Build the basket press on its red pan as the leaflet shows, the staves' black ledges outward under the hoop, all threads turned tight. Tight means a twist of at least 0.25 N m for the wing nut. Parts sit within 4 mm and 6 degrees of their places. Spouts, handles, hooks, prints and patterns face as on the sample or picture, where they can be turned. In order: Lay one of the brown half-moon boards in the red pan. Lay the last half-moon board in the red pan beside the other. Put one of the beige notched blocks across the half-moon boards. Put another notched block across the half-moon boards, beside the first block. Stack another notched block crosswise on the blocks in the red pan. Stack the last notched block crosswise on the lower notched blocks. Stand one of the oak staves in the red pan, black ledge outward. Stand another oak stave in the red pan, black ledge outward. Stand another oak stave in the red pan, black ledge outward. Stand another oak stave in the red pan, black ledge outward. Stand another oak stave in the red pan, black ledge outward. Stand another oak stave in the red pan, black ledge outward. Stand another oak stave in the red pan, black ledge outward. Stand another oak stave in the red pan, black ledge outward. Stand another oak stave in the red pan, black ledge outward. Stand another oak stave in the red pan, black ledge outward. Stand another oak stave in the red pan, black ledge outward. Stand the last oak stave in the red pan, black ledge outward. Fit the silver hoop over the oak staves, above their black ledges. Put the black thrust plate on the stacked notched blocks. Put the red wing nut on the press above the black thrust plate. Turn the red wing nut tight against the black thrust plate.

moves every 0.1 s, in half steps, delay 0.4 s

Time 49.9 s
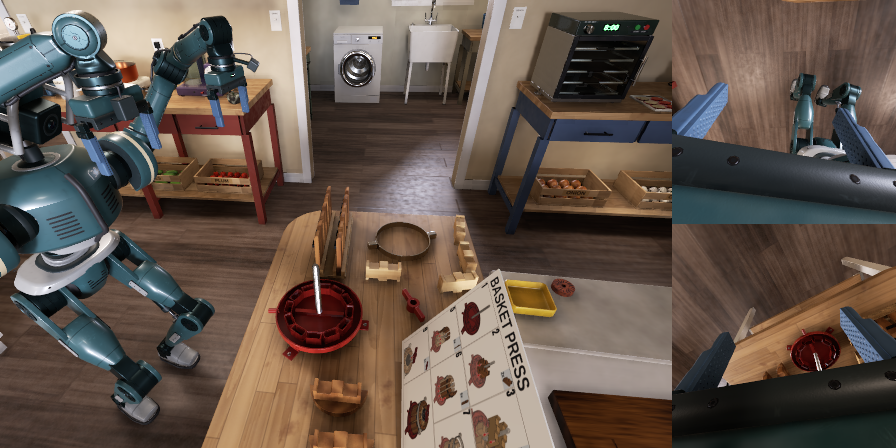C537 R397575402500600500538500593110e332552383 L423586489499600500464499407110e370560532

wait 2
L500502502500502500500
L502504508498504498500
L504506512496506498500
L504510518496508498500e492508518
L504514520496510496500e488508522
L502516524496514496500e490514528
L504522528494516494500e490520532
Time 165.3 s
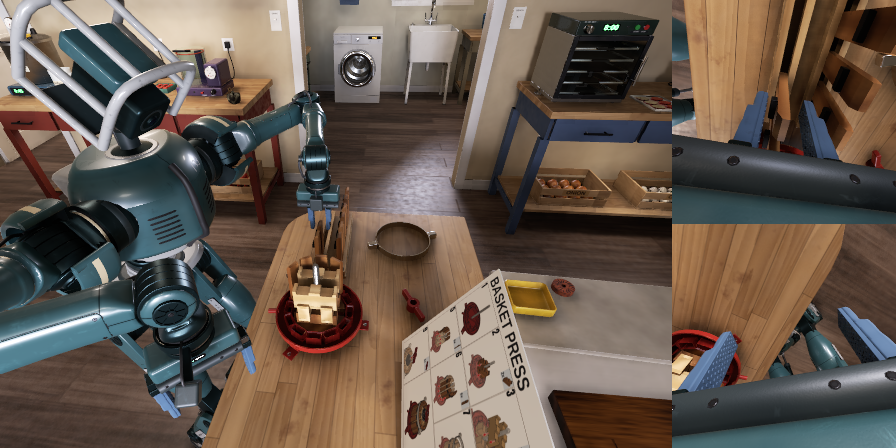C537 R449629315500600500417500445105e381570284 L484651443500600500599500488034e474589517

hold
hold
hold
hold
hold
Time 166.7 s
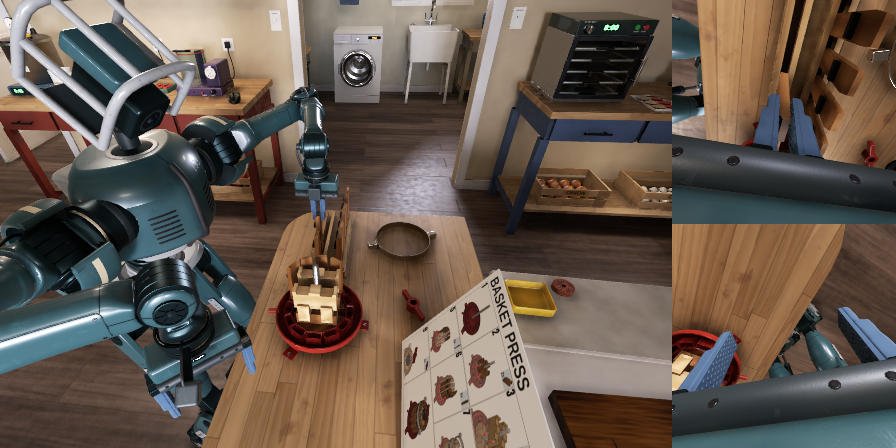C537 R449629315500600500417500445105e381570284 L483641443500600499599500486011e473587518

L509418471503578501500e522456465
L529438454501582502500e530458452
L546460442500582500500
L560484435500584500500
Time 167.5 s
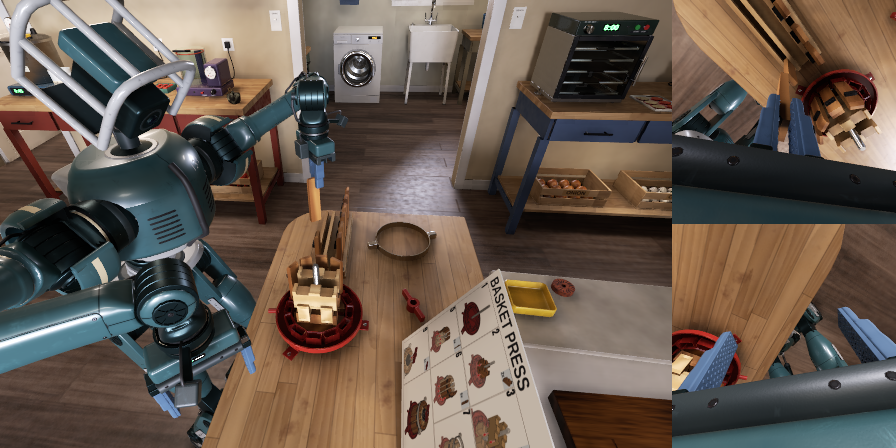C537 R449629315500600500417500445105e381570284 L486610432500600500542500409011e478574507

L561534431497586499500e529516431
L554540429499588498500e526522428
L544546426499586498500e523524425
L525554424499576498500e518528430
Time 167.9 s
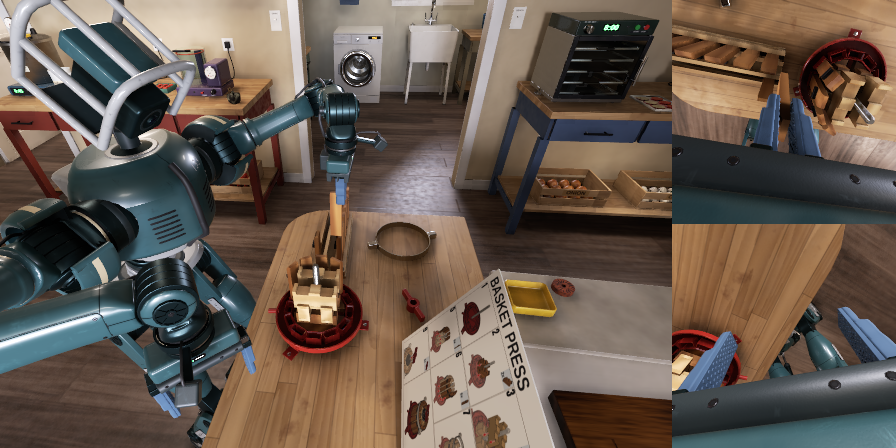C537 R449629315500600500417500445105e381570284 L501613417499600500477500403011e487574492

L507562428499562498500e514528436
L484560440500540500500e508526451
L470552455498522501500e505522466
L469536472497510499500
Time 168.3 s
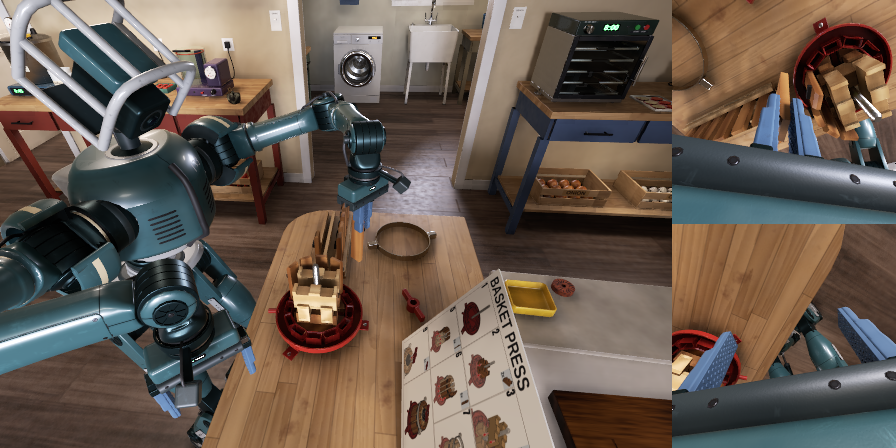C537 R449629315500600500417500445105e381570284 L511622401499600500423499436011e493579475

L478522486
L488510496
hold
L500500500
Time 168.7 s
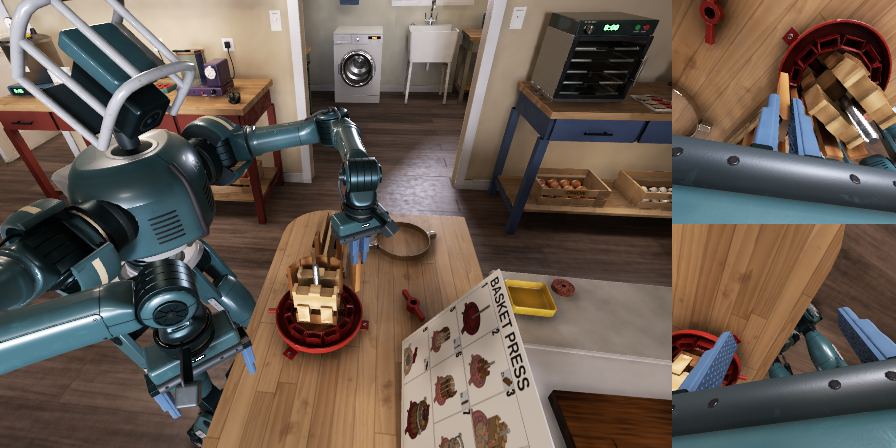C537 R449629315500600500417500445105e381570284 L507634389500600500409500459011e495584464

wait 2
L497504499501500502500
L495508498
L495510498
L495508498498500501500
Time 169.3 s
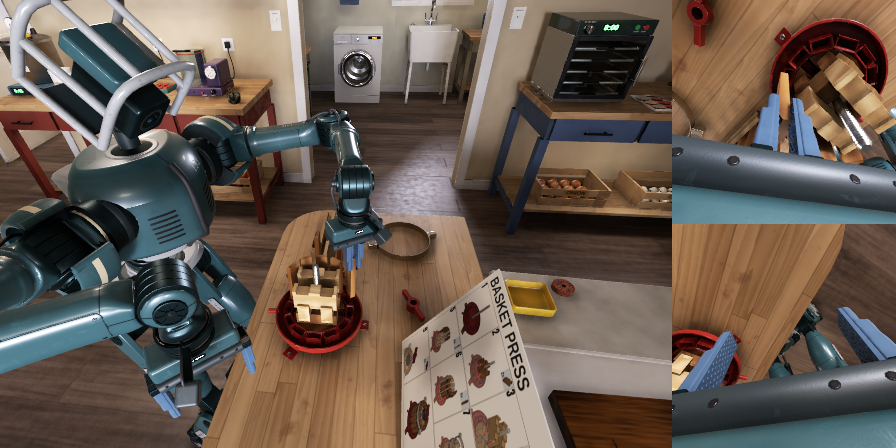C537 R449629315500600500417500445105e381570284 L505636388500600500409500460011e496586463

L495508498499502503500
L496508499
L497508499
L500510500
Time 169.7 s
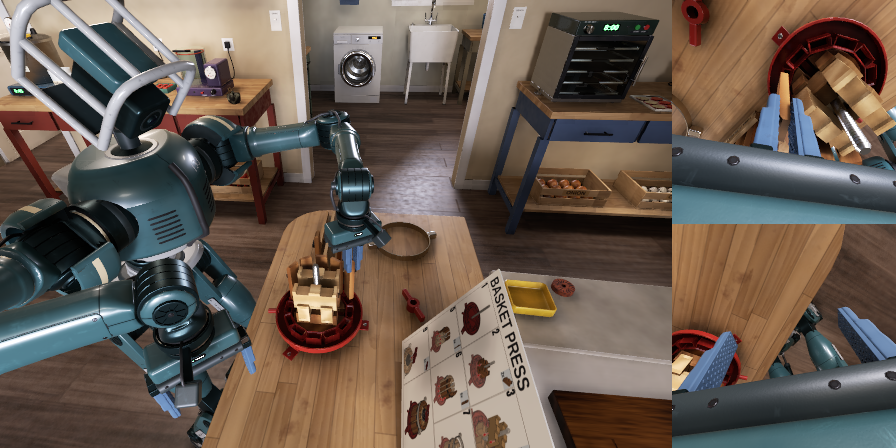C537 R449629315500600500417500445105e381570284 L504638387499600500409499460011e496586462

L500510500
L500510500
L500510500
L500510500
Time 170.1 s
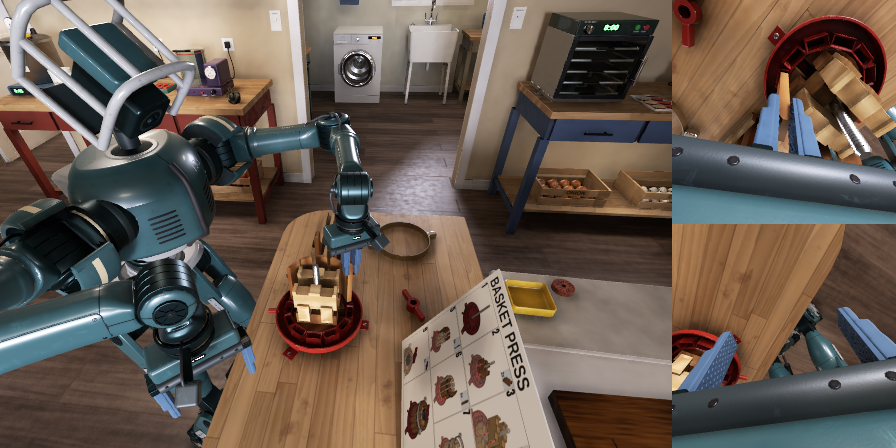C537 R449629315500600500417500445105e381570284 L504640387498600499408498460011e496587462

L500510500
L500510500
L500510500
L500510500
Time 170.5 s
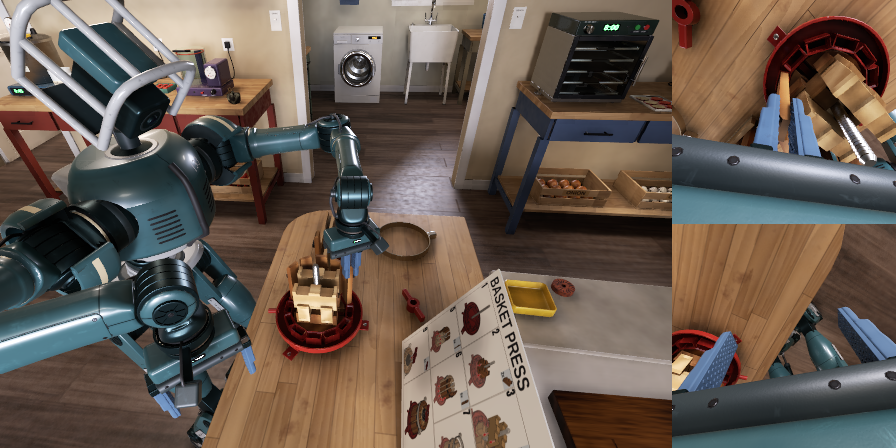C537 R449629315500600500417500445105e381570284 L504642387498600499408498460011e496589462

L500510500
L500510500
hold
hold
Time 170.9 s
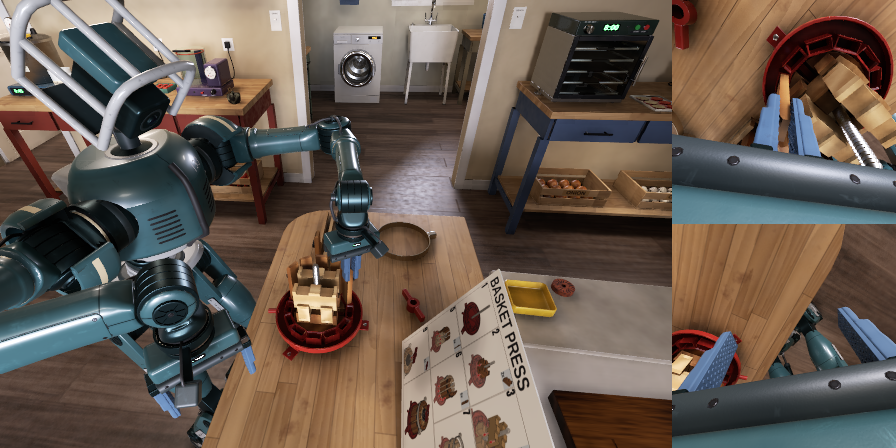C537 R449629315500600500417500445105e381570284 L504644387498600499408498460011e496590462

hold
L500500500
hold
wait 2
L500500500500500500510
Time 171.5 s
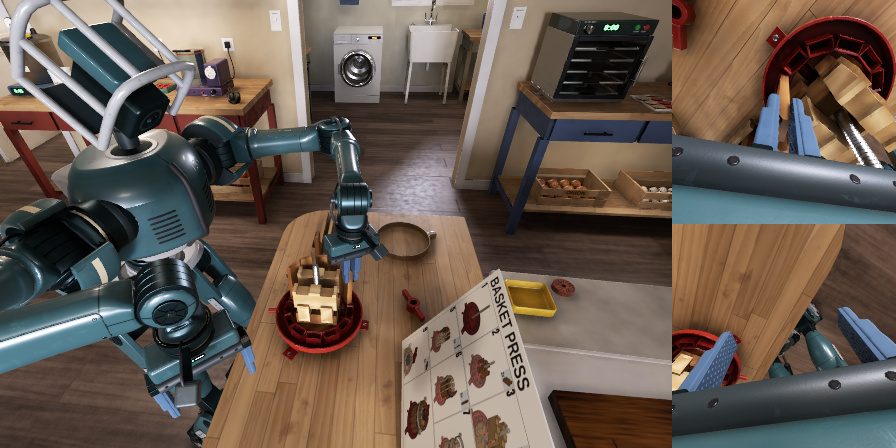C537 R449629315500600500417500445105e381570284 L504645387498600499408498460011e496590462

L500500500500500500505
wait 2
L500498500
L500490500
L500476500
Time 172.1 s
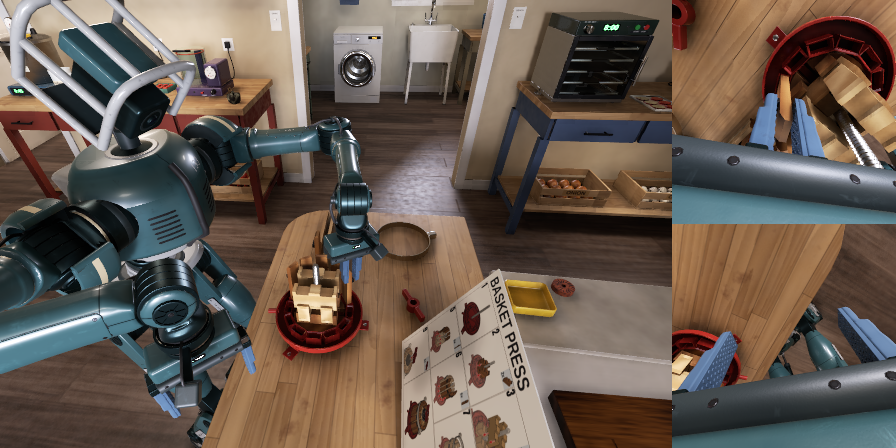C537 R449629315500600500417500445105e381570284 L504645387498600499408498460016e496590462

L500462500
L499458503498496501500
L495464510498490501500
L491474518500478500500
L489482523499464498500
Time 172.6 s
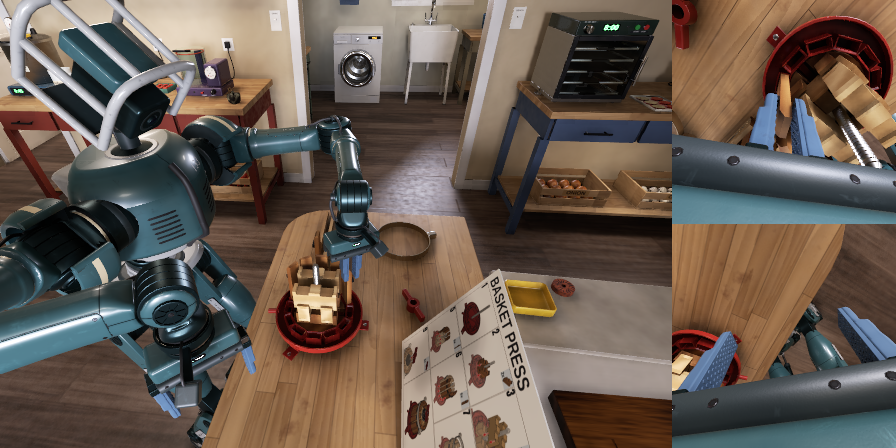C537 R449629315500600500417500445105e381570284 L504643387498600499408498460016e496589462

L485488530497448497518
L484492533496434495500
L484494535498422494500
L483498537499418496500e491482537
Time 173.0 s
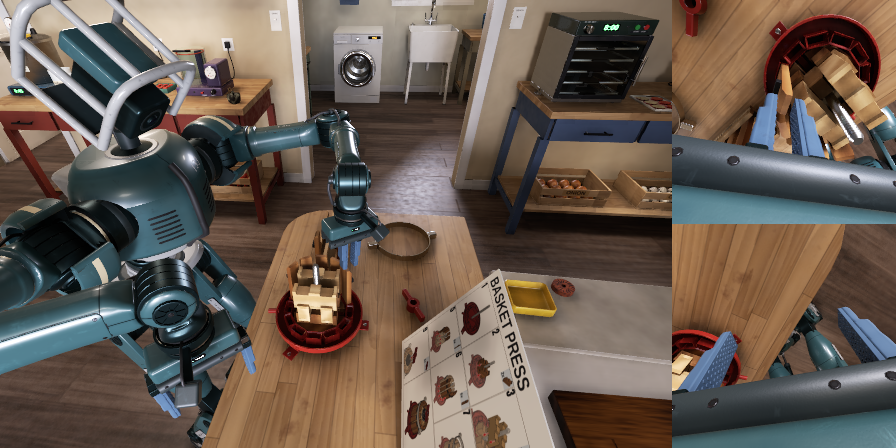C537 R449629315500600500417500445105e381570284 L502635389498600498412497452016e496586465

L481500538499416496500
L481500538498414494500
L481500538500414494500
L482500540502414495500
